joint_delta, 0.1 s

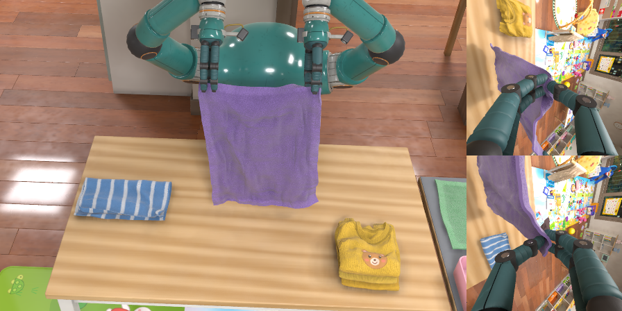R joints 169 59 -66 73 85 -111 47, 570 -156 1200, 67 -1 -74, 74 0 67, 0, tips 0 -8 145, 12 7 146, -12 7 147. L joints 170 49 -66 69 -96 111 52, 566 81 1200, 67 0 -74, 74 -1 67, 0, tips 0 12 146, 12 -2 147, -12 -4 146. Torso joints 220. Base. Camera 1653 -85 1993, -73 -1 -68, -3 100 2

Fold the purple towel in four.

Rt500509496i500495498m500490496 Lt500489495i500510495m500507497
